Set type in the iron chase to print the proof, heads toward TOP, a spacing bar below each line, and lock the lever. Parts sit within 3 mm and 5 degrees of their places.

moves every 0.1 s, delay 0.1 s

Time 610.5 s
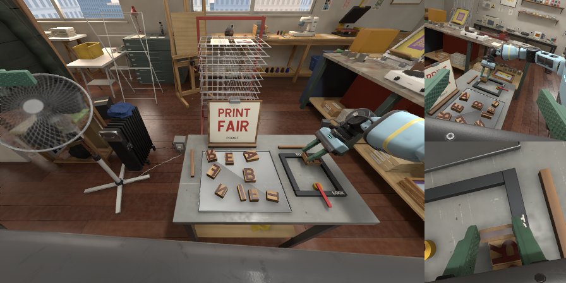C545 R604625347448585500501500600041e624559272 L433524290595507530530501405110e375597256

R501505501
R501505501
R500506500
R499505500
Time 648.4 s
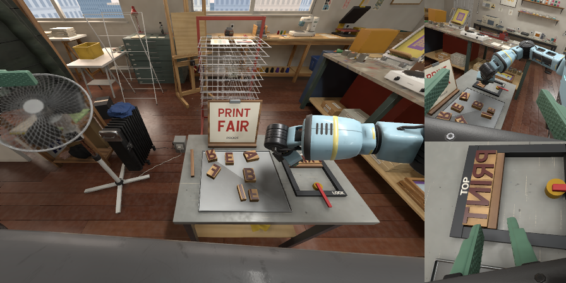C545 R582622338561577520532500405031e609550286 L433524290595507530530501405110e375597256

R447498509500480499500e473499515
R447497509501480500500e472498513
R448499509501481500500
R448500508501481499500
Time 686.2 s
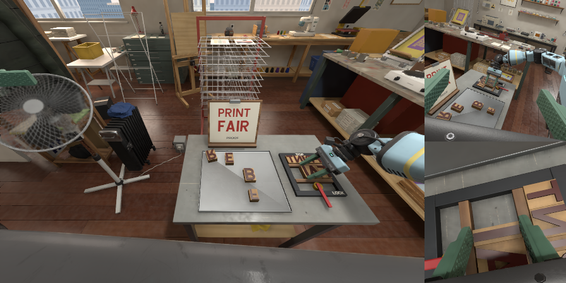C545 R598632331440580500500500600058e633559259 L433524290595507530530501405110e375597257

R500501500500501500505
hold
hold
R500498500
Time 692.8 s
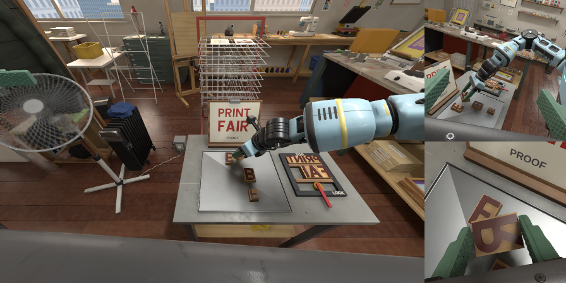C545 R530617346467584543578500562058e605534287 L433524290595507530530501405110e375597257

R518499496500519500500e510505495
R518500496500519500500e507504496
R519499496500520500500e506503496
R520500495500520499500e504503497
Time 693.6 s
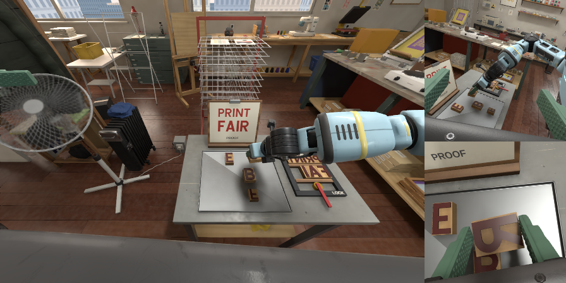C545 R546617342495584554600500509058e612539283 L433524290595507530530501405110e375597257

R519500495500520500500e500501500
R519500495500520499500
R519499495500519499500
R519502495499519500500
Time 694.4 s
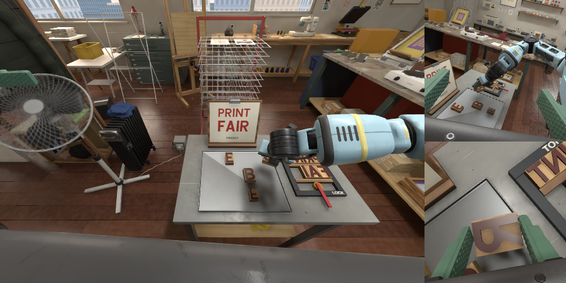C545 R562618338526584548588500453058e612541283 L433524290595507530530501405110e375597257

R519501496500520500500
R519501496500519500500
R518501495500519499500
R519501495500519499500
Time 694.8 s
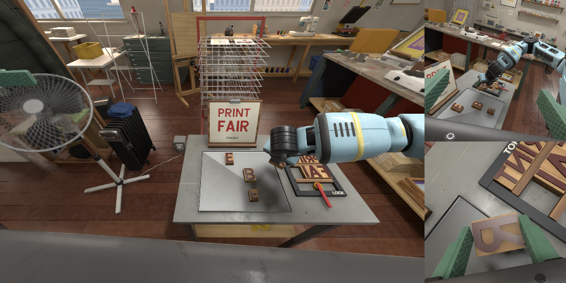C545 R570618336538584538571500430058e612541283 L433524290595507530530501405110e375597257

R518502495500519500500
R519502496500519500500
R519502496500520500500e500501500
R519503495500520500500
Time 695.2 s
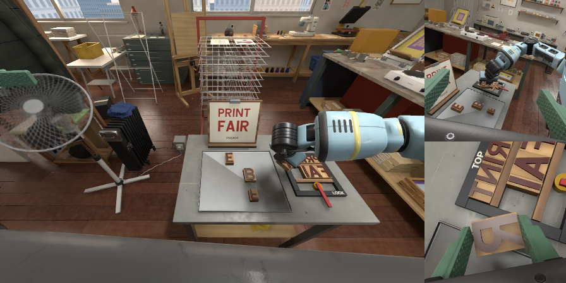C545 R578619334548584526549500413058e613543283 L433524290595507530530501405110e375597257

R518503495500519500500
R519504495500519499500
R517504496500517499500
R511503498500511500500
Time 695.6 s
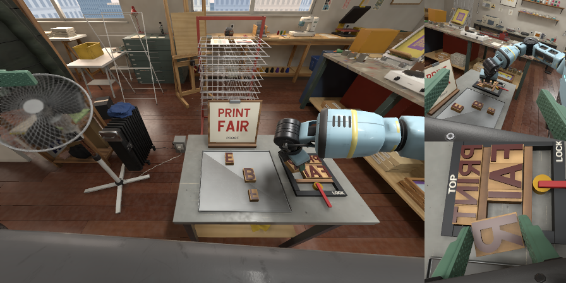C545 R586620332553584511521500402058e614545283 L433524290595507530530501405110e375597257

hold
hold
hold
R505503498500505500500
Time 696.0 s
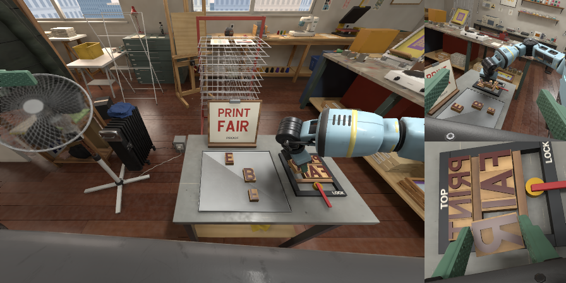C545 R589621332554584506511500401058e614546283 L433524290595507530530501405110e375597257

R510506497500511500500
R509511497500510500500
R505512499500505500500
R502508500
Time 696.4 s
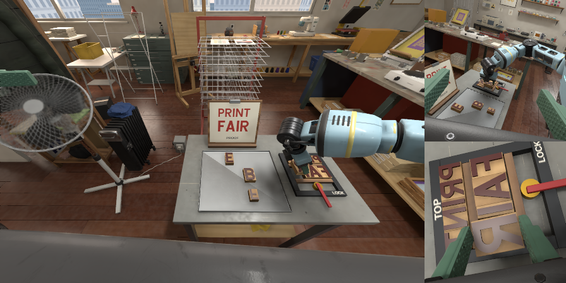C545 R592624331554584500500500400058e614548282 L433524290595507530530501405110e375597257

R500503500
hold
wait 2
R501501500
R502503500
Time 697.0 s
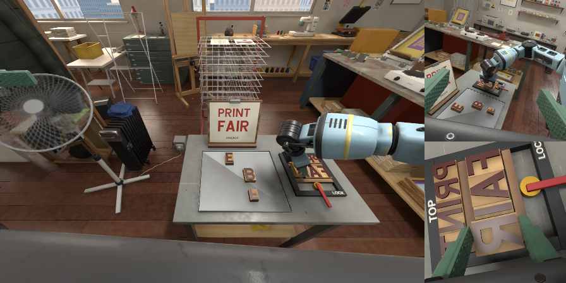C545 R593626331554584499499500400058e614549283 L433524290595507530530501405110e375597257

R502505500
R501505501
R500505501
R501505500
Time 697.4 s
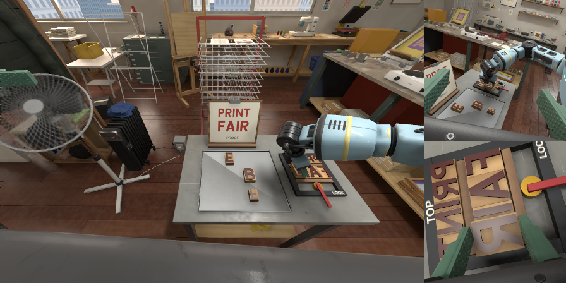C545 R593628331554584499499500400058e614550283 L433524290595507530530501405110e375597257

R501505499
R501505499
R500505500
R500506500
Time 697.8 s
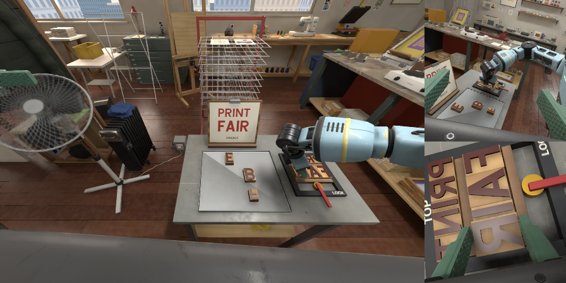C545 R594630331554584500499500400058e614551283 L433524290595507530530501405110e375597257

R500505500
R500504500
R500503500
R500503500e498498502
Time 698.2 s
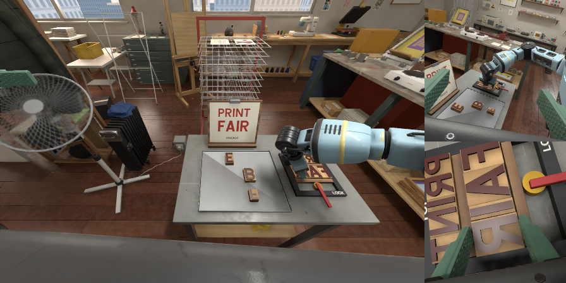C545 R594632331554584499499500400058e613552283 L433524290595507530530501405110e375597257

hold
hold
R500501500500500500510
R500501500500500500505
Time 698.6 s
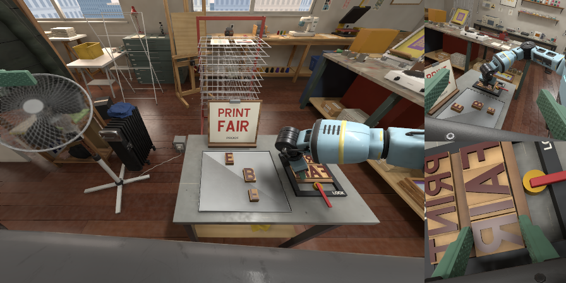C545 R594633331554584500499500400058e613551283 L433524290595507530530501405110e375597257

hold
hold
R500498500
R500489500
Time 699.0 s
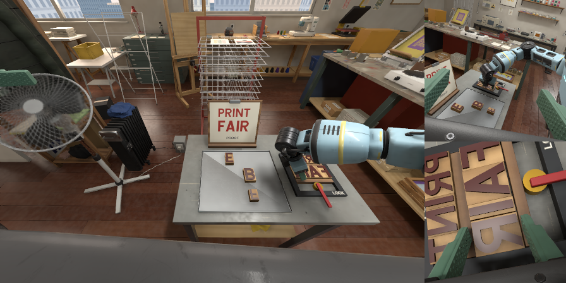C545 R593633331554584500499500400063e613552283 L433524290595507530530501405110e375597256

R500479499500499500500
R502478495500493500500
R504482490500486499465
R505488487500482499500
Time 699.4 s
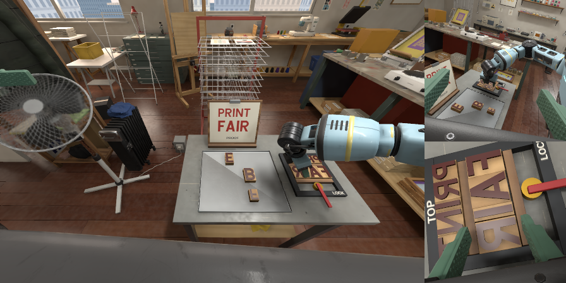C545 R594626330554584502504500400063e615548281 L433524290595507530530501405110e375597256

R505492488500481499500
R506495488500481499500
R505496487500480499500
R505497487500480499500e517494479
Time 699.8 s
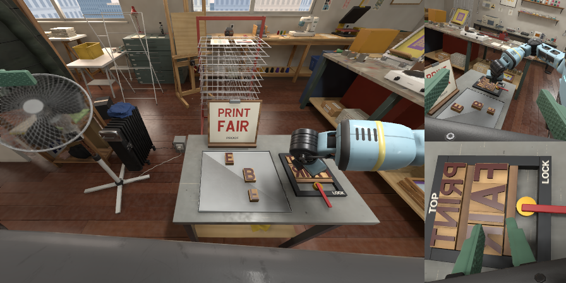C545 R596622325553583517531500405028e623545274 L433524290595507530530501405110e375597256

R505498487500481499500e517495478
R505498488500481499500e519500475
R505500487500481499500e521509470
R506499487501481499500
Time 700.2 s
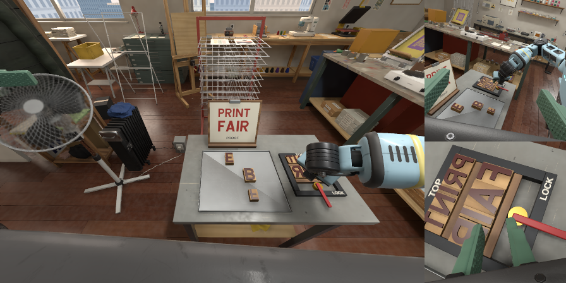C545 R598621319547582532557500418028e631543264 L433524290595507530530501405110e375597256

R506499487501481500500
R505501487501481500500e518510463
R505501487501481500500e516512460
R505501487501481499500e515512457
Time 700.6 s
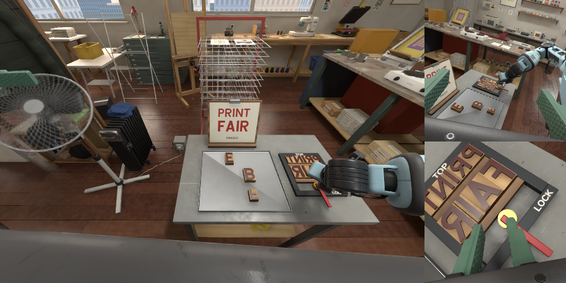C545 R600621314537581545578500437028e639547249 L433524290595507530530501405110e375597257

R505500488501481500500e512510455
R505503487501481500500
R506503487501481500500
R505504487501480500500
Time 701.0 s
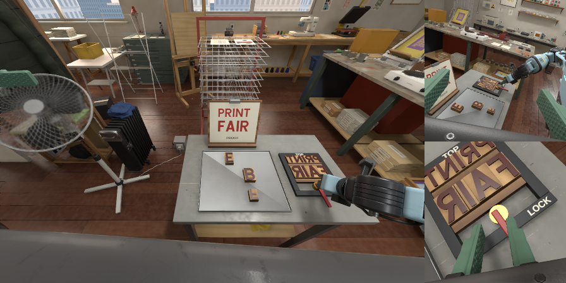C545 R602621308523580555592500462028e645552231 L433525290595507530530501405110e375597257

R505505487501481500500
R505506489501483500500
R504508491501486500500
R503510493501490500500
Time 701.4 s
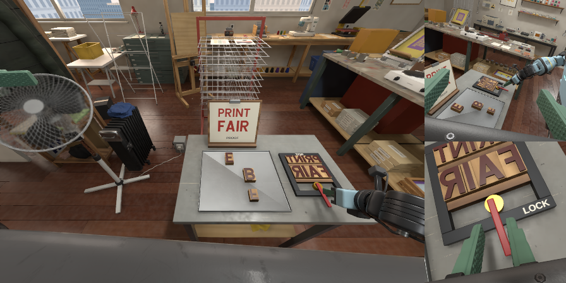C545 R604623303507579561599500488028e645553213 L433524290595507530530501405110e375597257

R501511495500493500500
R501507497
hold
hold
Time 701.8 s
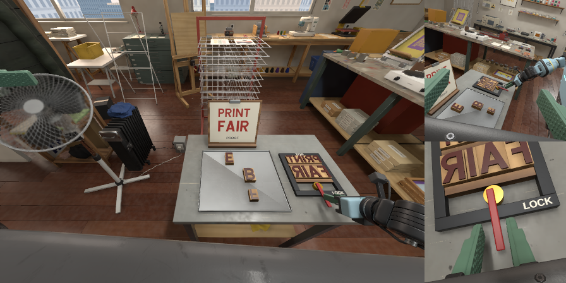C545 R605627301501579561600500499028e645554209 L433524290595507530530501405110e375597257

hold
R499505501
R499509501
R499511501
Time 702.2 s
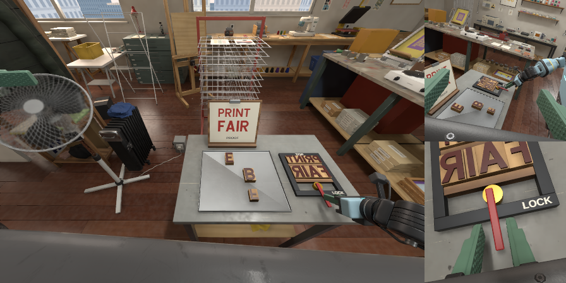C545 R605628301501579561600500499028e645554209 L433524290595507530530501405110e375597257

R500510500
R500508500
R500506500
R500503500
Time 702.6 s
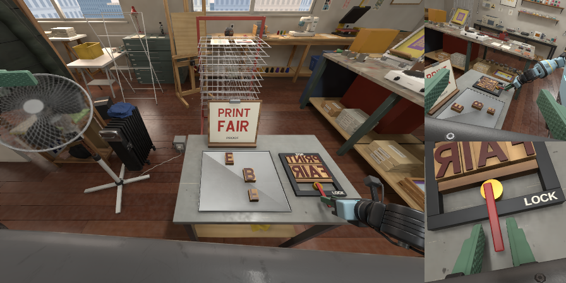C545 R605632301501579561600500499028e645554212 L433524290595507530530501405110e375597257

hold
hold
R500499500500500500480
hold
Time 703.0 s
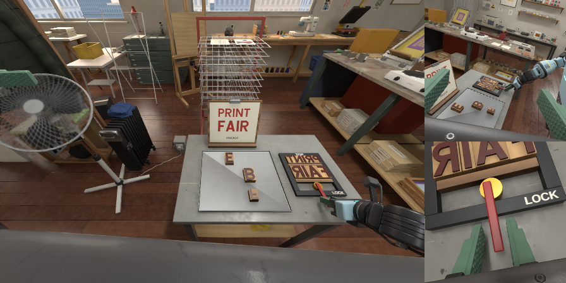C545 R605633301501579561600500499028e645554212 L433524290595507530530501405110e375597257

R500500500
hold
hold
hold
R502500500500496500500
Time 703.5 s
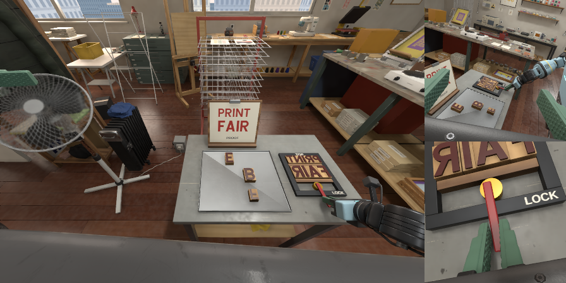C545 R605633301501579561600500499012e645554212 L433524290595507530530501405110e375597257

R504500500500491500500
R507501500500486500500
R508501501500484500500
R509501501500482500500
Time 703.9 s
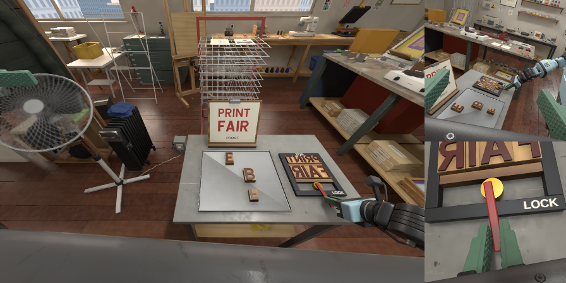C545 R607633301491579561599500514012e645553209 L433524290595507530530501405110e375597257

R509501502500481500500
R509501503500482500500
R508501503500483500500
R507501503500483500500
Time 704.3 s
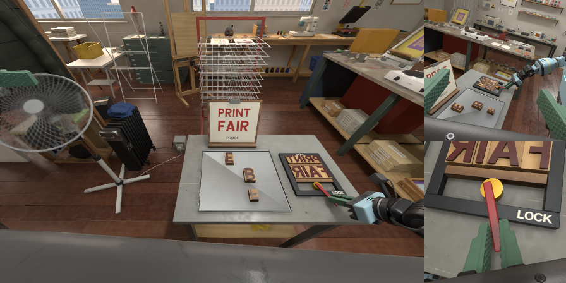C545 R610633302475579557592500539012e645552207 L433525290595507530530501405110e375597257

R507501504500482499500
R507501505500482499500
R507501506500481500500
R507501506500480500500
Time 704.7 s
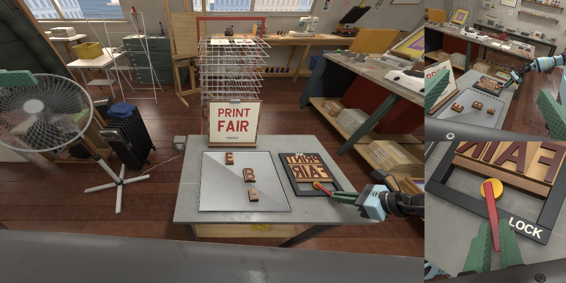C545 R614633304462579549579500561012e645552210 L433524290595507530530501405110e375597257

R506501507500480500500
R505501507500481500500
R505501507500481500500
R504501508500481500500
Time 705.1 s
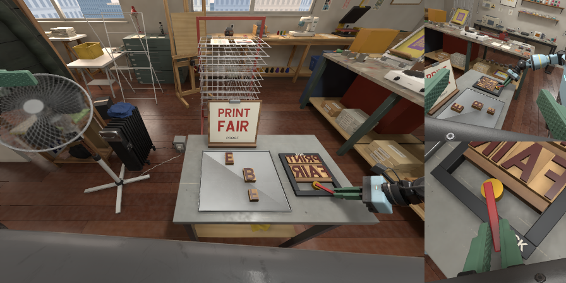C545 R616633307450579536559500581012e646553218 L433524290595507530530501405110e375597257

R504501508500481500500
R503501509500481499500
R502501509500481499500
R501500509500481500500
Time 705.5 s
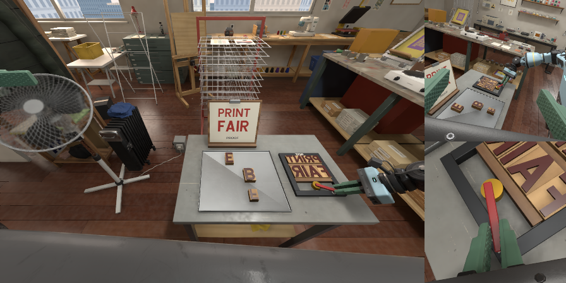C545 R618633310442579521534500594012e645554229 L433524290595507530530501405110e375597257

R501500509500481500500
R500500509500483500500
R499500507500485500500
R499500506500488500500
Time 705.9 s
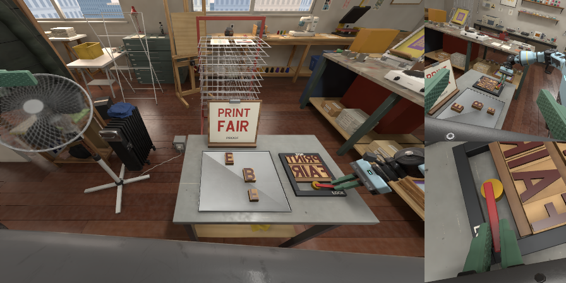C545 R619633314439579505509500600012e642557240 L433524290595507530530501405110e375597257

R499500504500491500500
R499500503500494500500
hold
hold
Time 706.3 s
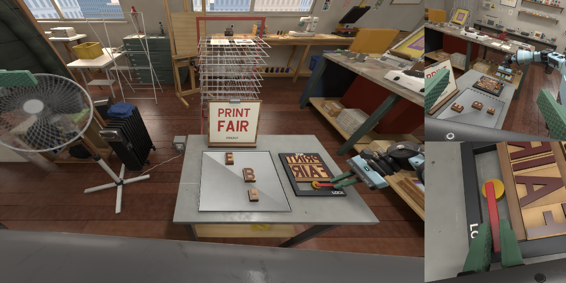C545 R619633315438579498497500600012e640558247 L433524290595507530530501405110e375597257

hold
R499500501
R500500500500500500510
R500500500500500500506
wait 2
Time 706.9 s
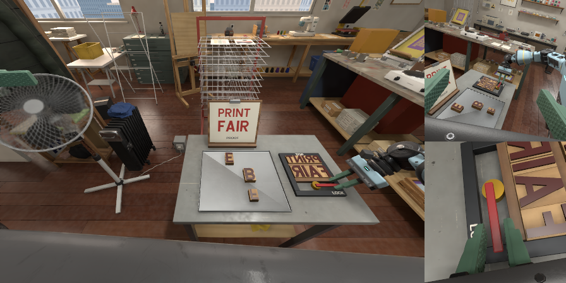C545 R619633315438579498497500600018e640558247 L433524290595507530530501405110e375597257

R500499500
R500492500
R499483501
R496474504
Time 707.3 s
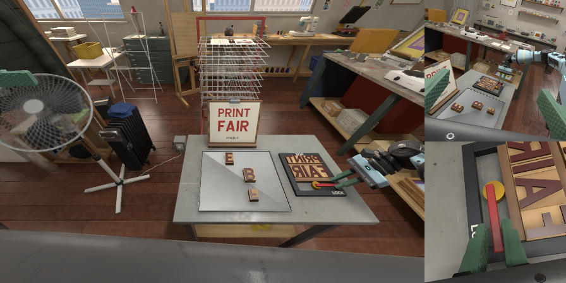C545 R619629315438579498497500600018e640557246 L433524290595507530530501405110e375597257

R493467507500500500540
R490463510500500500540
R488463511500500500540
R489468510
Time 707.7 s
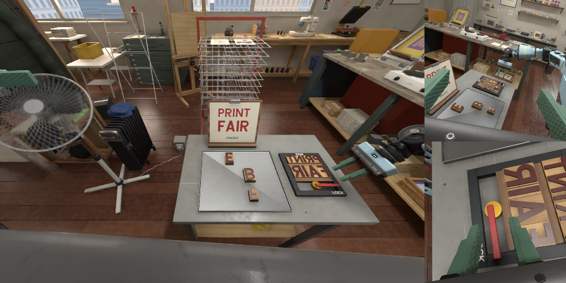C545 R616616318439579498497500600042e641554245 L433524290595507530530501405110e375597257

R491473509
R493479507
R495484505
R497491503
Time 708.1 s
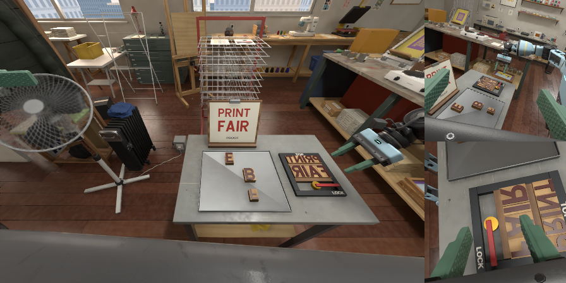C545 R612605322439579498497500600060e640551247 L433524290595507530530501405110e375597257

hold
hold
hold
hold
